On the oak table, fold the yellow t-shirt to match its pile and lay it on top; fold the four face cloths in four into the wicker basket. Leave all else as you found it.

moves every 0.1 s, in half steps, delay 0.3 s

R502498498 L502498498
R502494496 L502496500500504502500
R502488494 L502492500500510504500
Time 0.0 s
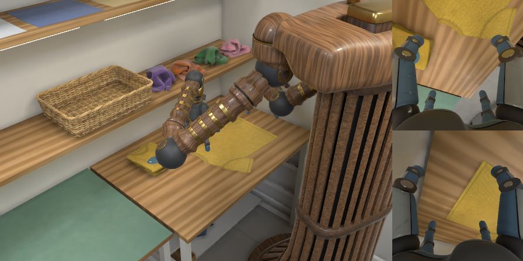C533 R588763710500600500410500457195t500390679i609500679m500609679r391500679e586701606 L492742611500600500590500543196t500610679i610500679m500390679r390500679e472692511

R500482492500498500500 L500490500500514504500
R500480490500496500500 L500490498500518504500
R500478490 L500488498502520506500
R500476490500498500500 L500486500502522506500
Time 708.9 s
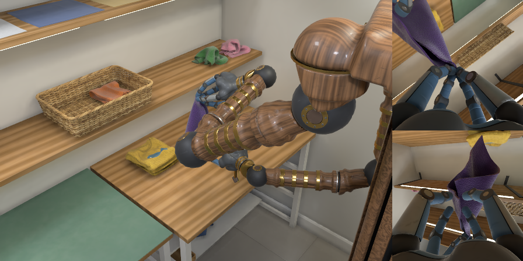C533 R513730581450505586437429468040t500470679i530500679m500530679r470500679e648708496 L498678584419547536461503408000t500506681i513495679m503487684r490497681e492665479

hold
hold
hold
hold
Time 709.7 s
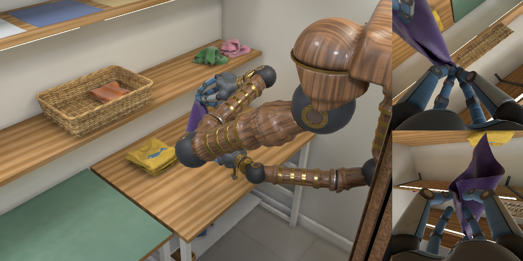C533 R512730584450505586437429468040t500470679i530500679m500530679r470500679e647708497 L499678583419547536461503408000t500506681i513495679m503487684r490497681e492665479

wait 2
Rt500503500i498500500m500497500r503500500
Rt500505500i495500500m500495500r505500500
Rt500505500m500495500r505500500
Rt500505500i495500500m500494500r506500500
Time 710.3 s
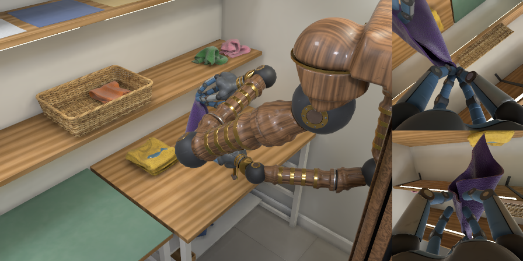C533 R512730584450505586437429468040t500470679i530500679m500530679r471500679e647708497 L499678583419547536461503408000t500506681i513495679m503487684r490497681e492665479

Rt500505500i495500500m500494500r506500500
Rt500505500i495500500m500494500r506500500
Rt500505500i495500500m500494500r506500500
Rt500505500i495500500m500494500r506500500
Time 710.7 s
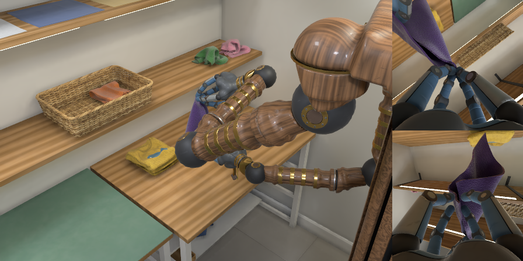C533 R512730584450505586437429468027t500477679i525500679m500524679r476500679e647708497 L499678583419547536461503408000t500506681i513495679m503487684r490497681e492665479

Rt500506500i495500500m500494500r506500500
Rt500506499i494500499m500493499r507500499
Rt500506500i494500500m500493499r507500499
Rt500506500i494500500m500493499r507501499
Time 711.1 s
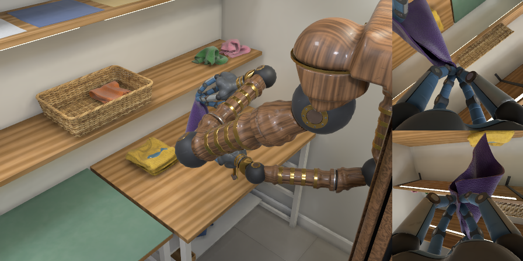C533 R512730584450505586437429468014t500483679i519500679m500517680r483500680e647708497 L499678583419547536461503408000t500506681i513495679m503487684r490497681e492665479

Rt500507499i493499499m499492499r508501499
Rt500509498i494499498m499496498r510501500
Rt500504498i496499498r511501499
Rt500511494i486498493m498484492r517501492
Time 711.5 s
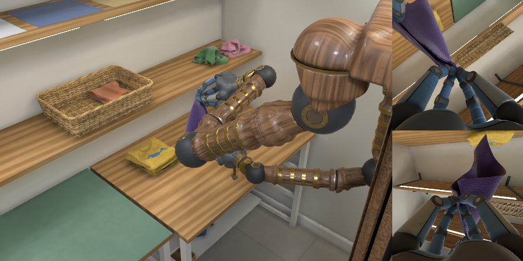C533 R512730584450505586437429468008t500487681i516501681m501514681r487499681e647708497 L499678583419547536461503408000t500506681i513495679m503487684r490497681e492665479

Rt500522486i469497481m498466479r532501477
Rt500533477i455497466m498452464r546501460
Rt500536474i453497461m499450458r551502455
Rt500535474r550502455
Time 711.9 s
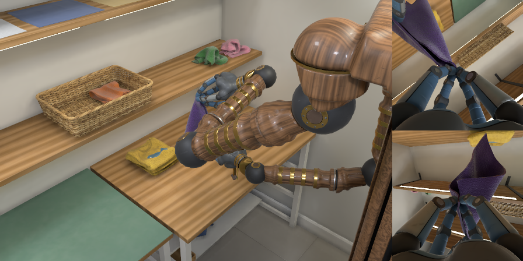C533 R512730584450505586437429468006t500489681i515503681m502514682r489499684e647708497 L499678583419547536461503408000t500506681i513495679m503487684r490497681e492665479

Rr550502456
hold
hold
hold
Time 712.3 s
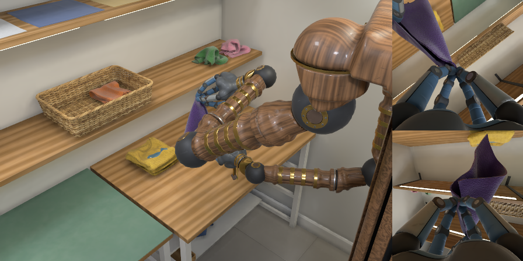C533 R512730584450505586437429468002t500490680i511505679m500512681r489498683e647708497 L499678583419547536461503408000t500506681i513495679m503487684r490497681e492665479

hold
hold
hold
hold
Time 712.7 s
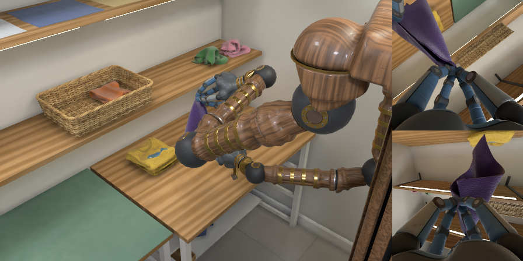C533 R512730584450505586437429468002t500490680i511505679m500512681r489498683e647708497 L499678583419547536461503408000t500506681i513495679m504487684r490497681e492665479

hold
hold
hold
hold
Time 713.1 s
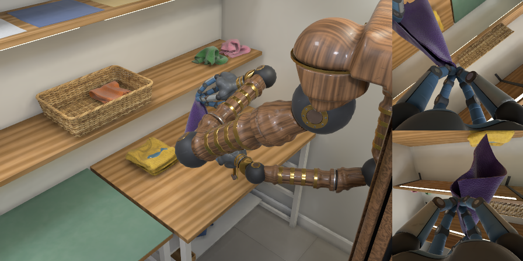C533 R512730584450505586437429468002t500490680i511505679m500512681r489498683e647708497 L499678583419547536461503408000t500506681i513495679m504487684r490497681e492665479

hold
hold
hold
hold
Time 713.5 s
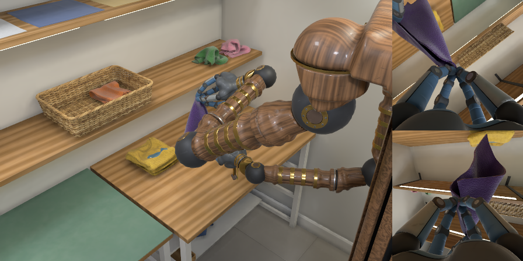C533 R512730584450505586437429468002t500490680i511505679m500512681r489498683e647708497 L499678583419547536461503408000t500506681i513495679m504487684r490497681e492665479

hold
hold
hold
hold
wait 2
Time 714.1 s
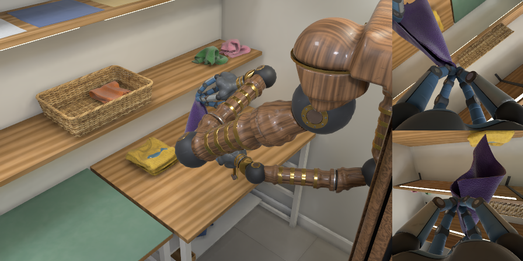C533 R512730584450505586437429468002t500490680i511505679m500512681r489498683e647708497 L499678583419547536461503408000t500506681i513495679m504487684r490497681e492665479

R502498498502492502500 L500500492498502500500
R504498498502484502500 L498502486496504500500
R506500498504480502500 L496504484496506500500e484498482
R506500496504478504500 L496506482496506498500e484498480
R506498496504476504500 L496506482496506498500
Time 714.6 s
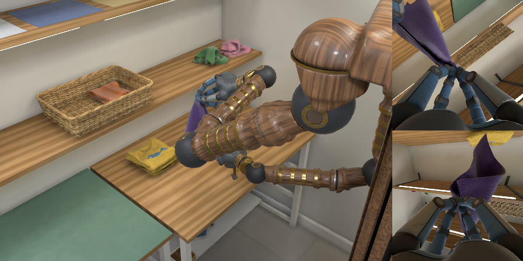C533 R512730584448504585438429466002t500490680i511505679m500512681r489498683e648708496 L498678583420547536460502408000t500506681i513495679m503487684r490497681e492665478

R506498498504476502500 L496506482494506500500
R506500498504476502500 L496506482494506500500
R506500498504476502500 L496506480494506498500
R506498498504476502500 L496508478494508498500
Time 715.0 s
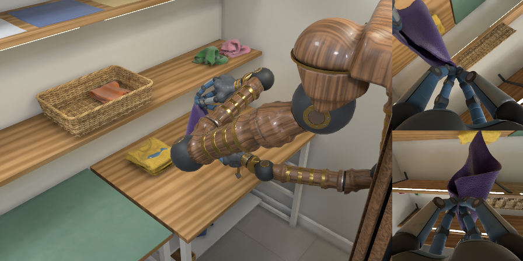C533 R513729583435501576446429455002t500490680i511504679m500512681r489498683e654707492 L497679580422549538456500410000t500506681i513495679m503487684r490497681e488665474

R506498498504478502500 L496508478492508500500
R506498498502480500500 L496506480494506500500
R506498498502482500500 L496504482494506500500
R506498498502484500500e520500534 L498506484494506500500
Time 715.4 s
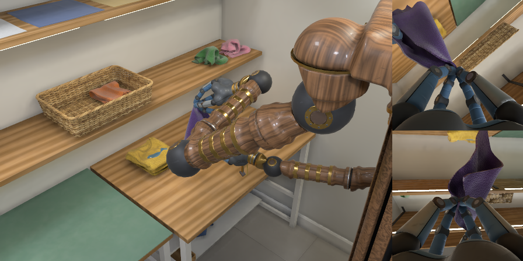C533 R513730583422498563456430444002t500490680i511504679m500512681r489498683e660707495 L496681576424551540451496413000t500506681i513495679m503487684r490497681e486666468

R504496498502486498500 L496506484494506500500
R506496498500488498500 L496506482494506498500
R506496496500486498500 L496506480494506498500
R508496496500486496500 L498508478492508500500
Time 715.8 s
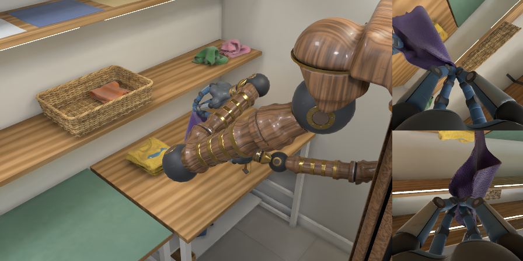C533 R514730582414498551464431437002t500490680i511504679m500512681r489498683e666707502 L495683572426553542446492416000t500506681i513495679m503487684r490497681e483666463

R508494498502486494500 L496510476492508500500
R508496498500486492500 L496512474492510500500
R508492496500488492500 L496512472490510498500
R512492496502492486500 L494512470490510498500
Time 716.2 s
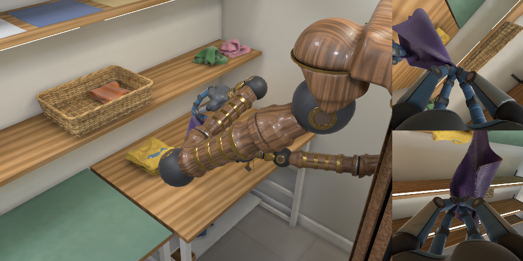C533 R515729582409500543469432434002t500490680i511504679m500512681r489498683e672706511 L494685568429556543442488420000t500506681i513495679m503487684r490497681e481666458

R512490496504496482500 L496512470490512498500
R512490496506498478500e506498490 L496512470488512500500e480486468
R512490494508498474500 L496514470488510500500e480486470
R514490494512500470500 L498516470490510498500
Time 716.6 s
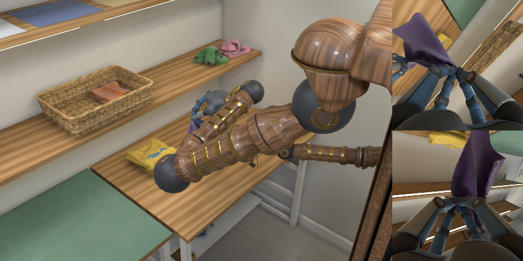C533 R516728581406507535469435431002t500490680i511504679m500512681r489498683e678704519 L493688563433560544436483425000t500506681i513495678m503487684r490497681e478665451

R514490494514502468500 L498516472490512498500
R512486494514502466500 L498514470488512500500i458504465
R512486494514500466500 L498516470488512500500
R514488496512498468500e480506492 L498516472488512500500
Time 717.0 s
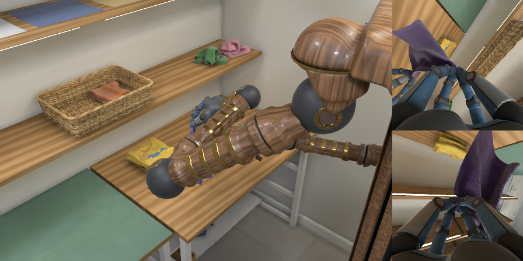C533 R519727581409523535458446427002t500490680i511504679m500512681r489498683e679704515 L492692556437563545430478433000t500506681i512496678m503487684r490497681e474663444

R514488494512498472500 L500516472488512498500
R512486492512498472500 L502516472488512498500
R512486490512496472500 L502516472488514500500
R514486490510494472500 L504516474488514500500
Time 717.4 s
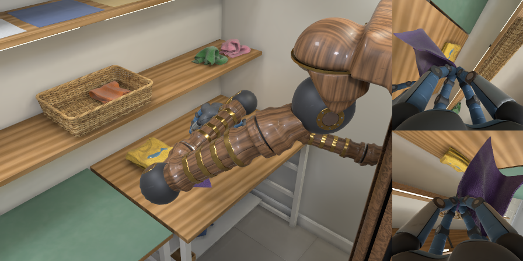C533 R522726580417541538447466422002t500490680i511504679m500512681r489498683e676705512 L491696550441567545424472442000t500506681i512496678m503487684r490497681e471660436

R514488492510496472500 L502516474488512500500
R512488490512496472500 L504518474488512500500
R512488488512494472500 L506518474488512500500
R514488486510494474500 L508516474490512498500
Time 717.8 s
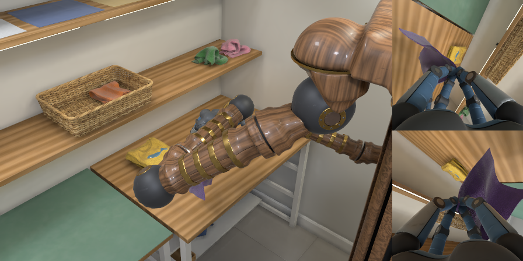C533 R525723578426554540444485418002t500490680i511504679m500512681r489498682e673706513 L492700544446571544418468452000t500506681i512496678m503487684r489497681e468657430

R514490486510494476500 L510516474490510498500
R514492484510492476500 L512518474490510498500
R516492486508492476500 L512516476490510498500
R516494484506492478500 L512516476490510498500
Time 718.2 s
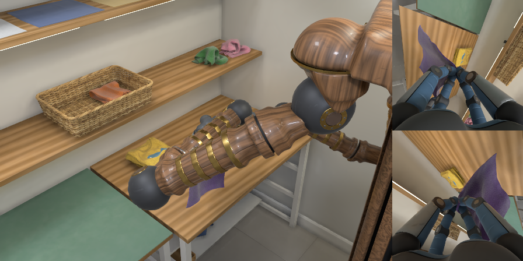C533 R528721576437565542447503416002t500490680i511504679m500512681r489498682e667707514 L492704539450575543414464463000t500506682i512496678m502487684r489497681e466654425

R516494484506490478500 L512516476490508498500
R518496482506488480500 L514516476492508498500
R520498482504488482500 L516518478492508498500
R520498482504488482500 L516516478492508498500
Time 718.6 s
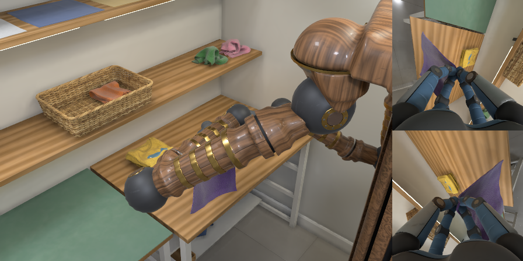C533 R532720573446573543454518413002t500490680i511504679m500512681r489498682e662708514 L495709533454579541411463472000t500506682i512496678m502487683r489497681e465652421

R518498482504488482500 L516514478492506496500
R518500482502488484500 L516514480492506496500
R518502482502488486500 L518514482492506498500
R518500482500488486500 L518514482492506498500
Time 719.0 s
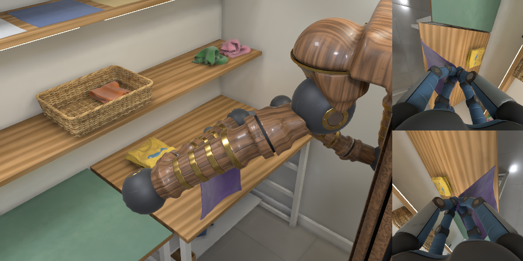C533 R536720569453578542465527410002t500490680i511504679m500512681r489498682e660708515 L498713528458582539409463479000t500506682i512496678m502487683r489497681e464650419

R520500484500488486500 L518514482494506496500
R518500484500488488500 L516512482494504496500
R516502484500490488500 L514512484494504498500
R516502486500490490500 L514512484494504498500
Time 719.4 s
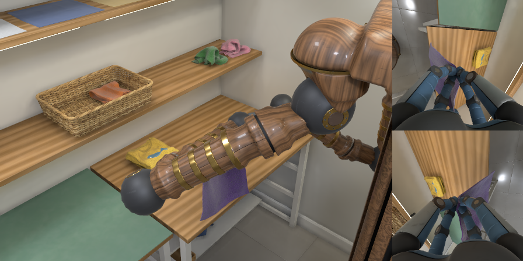C533 R539720564459583539477532408002t500490680i510504679m500512681r489498683e659708515 L501716524461585536408464485000t500506681i512496678m502487683r489497681e464650418

R516500486500490490500 L514510486494504498500
R516500486498490490500i457496463 L514508488496504498500
R514500488498490492500 L512508488496504498500
R508500494500494494500 L508504492496502498500
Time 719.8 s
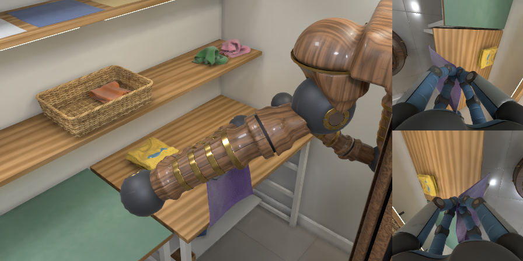C533 R543721561463586536487533407002t500490680i510504679m500512681r489498683e659708515 L504720520464587534407466490000t500506681i511496678m502487684r489497681e464649416

hold
hold
L502500500
hold
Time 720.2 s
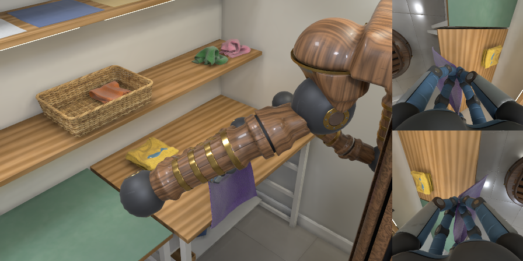C533 R545721559466588533496533406002t500490680i510504679m500512681r489498683e659708515 L506721518466588533406467493000t500506681i511496678m502487683r489497681e464649416

hold
L504498498
R506500500 L506498500
hold
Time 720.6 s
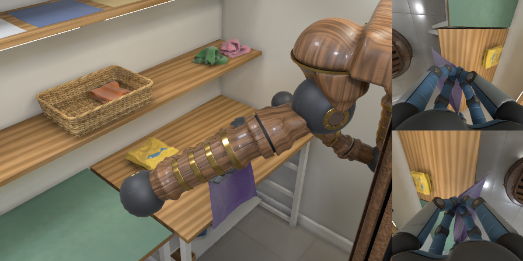C533 R545721559467588533496533406002t500490680i510504679m500512681r489498683e659708515 L506721518466588532406467493000t500506681i511496678m502487683r489497681e464649416

hold
hold
hold
hold
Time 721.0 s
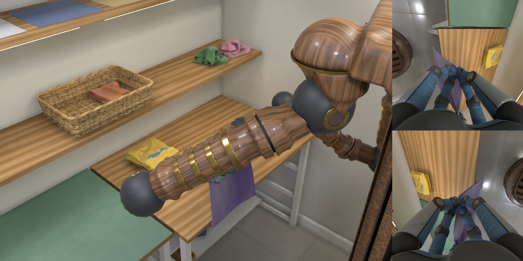C533 R546722559467588533496533406002t500490680i510504679m500512681r489498683e659708515 L506721518466588532406467493000t500506681i511496678m502487683r489498681e464649416

hold
hold
hold
hold
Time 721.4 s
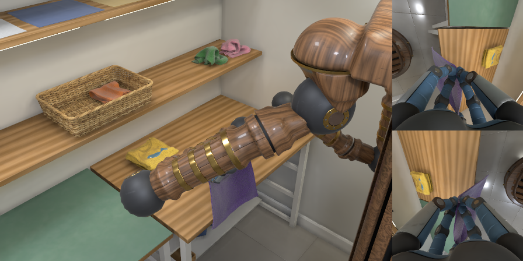C533 R546722559467588533496533406002t500490680i510504679m500512681r489498683e659708515 L506721518466588532406467493000t500506681i511496678m502487683r489497681e464649416

hold
hold
hold
hold
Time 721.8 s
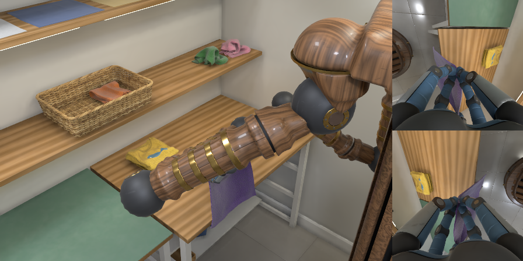C533 R546722559467588533496533406002t500490680i510504679m500512681r489498683e659708515 L506721518466588532406467493000t500506681i511496678m502487683r489497681e464649416

hold
hold
hold
hold
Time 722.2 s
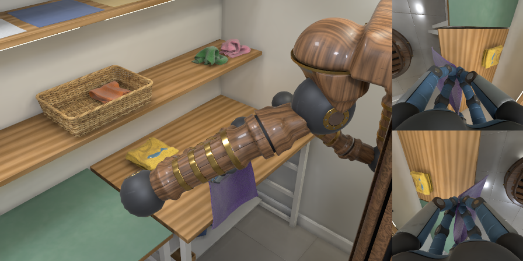C533 R546722559467588533496533406002t500490680i510504679m500512681r489498683e659708515 L506721518466588532406467493000t500506681i511496678m502487683r489498681e464649416

hold
hold
R504508500 L502510498
R504520500 L502520498
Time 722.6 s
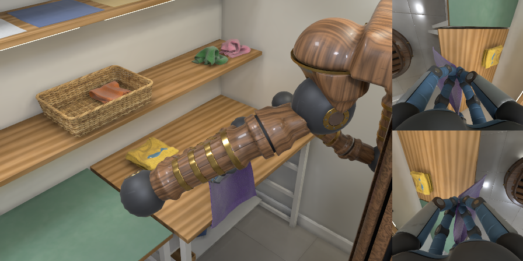C533 R546722559467588533496533406002t500490680i510504679m500512681r489498683e659708515 L506721518466588532406467493000t500506681i511496678m502487683r489498681e464649416

R504526500498500500500 L502526498
R504528500498500498500 L502526498498500498500
R504530502 L502528498
R502532502498498498500 L500532500498500498500
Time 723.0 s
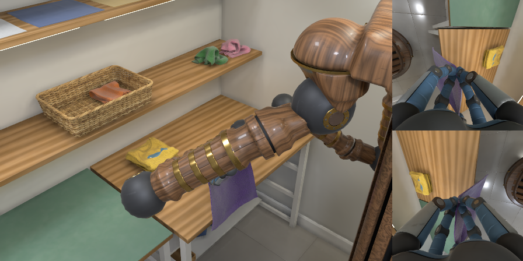C533 R546724559467588533496533406002t500490680i510504679m500512681r489498683e660708515 L506725518466589532406467493000t500506681i511496678m502487683r489497681e464650416

R500532504 L496532504
R496532508498500498500 L492532506498500498500
R492532514 L490530510
R486530518498500498500 L486530514498502498500
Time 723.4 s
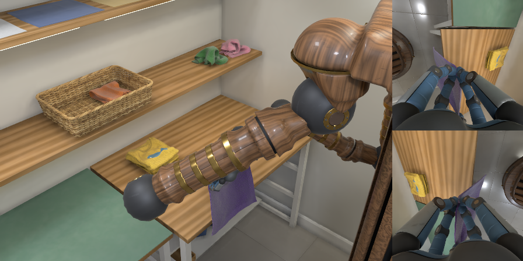C533 R546732559468589531497532405002t500490680i510504679m500512681r489498683e662708515 L506732518468589531405468493000t500506681i511496678m502487684r489497681e465652415

R482528522496500498500 L480528520496502496500
R476526526496500498500 L476526524496500496500
R472524528498500498500 L474524528
R472522528498500496500 L472522530498500498500
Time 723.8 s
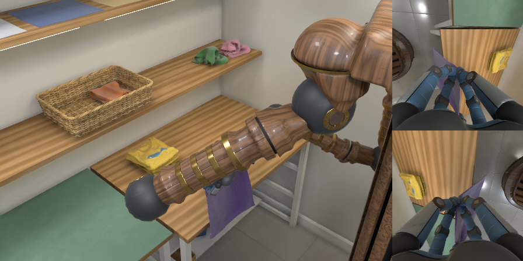C533 R543739562470591530497530405002t500490680i510504679m500512681r489498683e660708515 L502739520469590530405470494000t500506681i511496678m502487684r489497681e466653416

R472520530 L470520530496500496500
R472518530498500498500 L470518530
R472518530498500498500 L470518530498500498500
R472518530498500498500 L470518530496500496500
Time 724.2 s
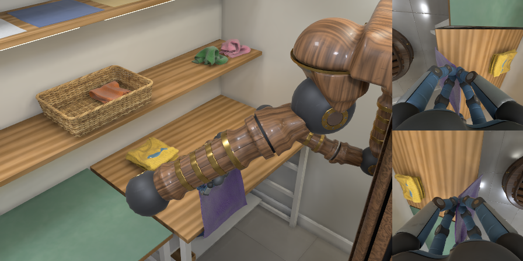C533 R536745569472592528497528404002t500490680i510504679m500512681r489498683e651709515 L496745527471592527404472494000t500506681i511496678m502487684r489498681e466653420

R472520530496500496500 L472518530
R472522530 L472520528498502498500
R474524528498500498500 L474524526498502496500
R476526526498500498500 L474526526496500498500
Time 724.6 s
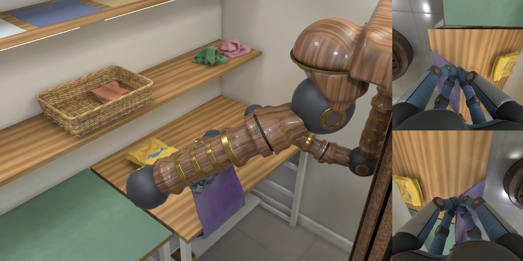C533 R529749576474593526498526403002t500491680i510504679m500512681r489498683e641709515 L489749534474593525403474495000t500506681i511496678m502487684r489498681e465653426

R476526524498500498500 L476526524496500498500
R478526524498500498500 L478526524498500498500
R480526522498500498500 L478526522498500498500
R480526520498500498500 L482526520498500498500
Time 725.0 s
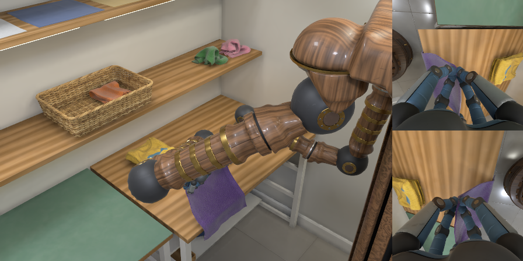C533 R523755582476594523499524403002t500491680i510504679m500512681r489498683e631708516 L482755540476594523403476496000t500506681i511496678m502487684r489498681e466653431

R482526520498500498500 L482524520498500498500
R484524520498500498500 L484524518498500498500
R484522518498500498500e460490502 L484524516498500498500
R488522514498500498500e460490502 L486522514498500498500
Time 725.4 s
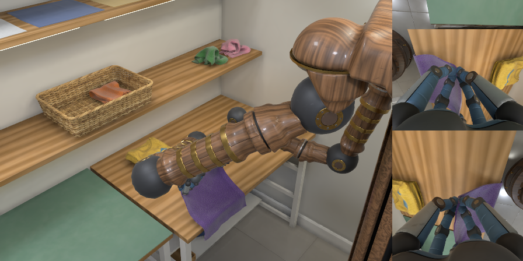C533 R518762587478595521499522402002t500491680i510504679m500512681r489498683e623707517 L477762545478595521402478496000t500506681i511496678m502487684r489498681e467654437

R488520512498500498500 L488518514498500498500
R490516514498500498500 L488516512498500498500
R490514512 L490514512498500498500
R492514510500500498500 L492512510
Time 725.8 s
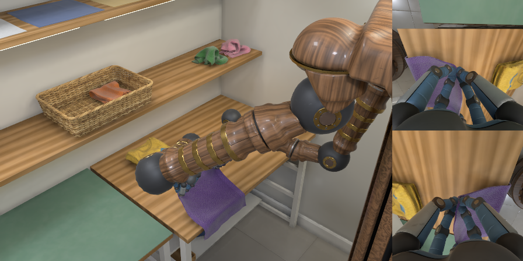C533 R514767590480596519499520402002t500491680i510504679m500512681r489498683e615705518 L474767548480596519402480496000t500506681i511496678m502487684r489498681e469656441

L498508504
L502502500
hold
hold
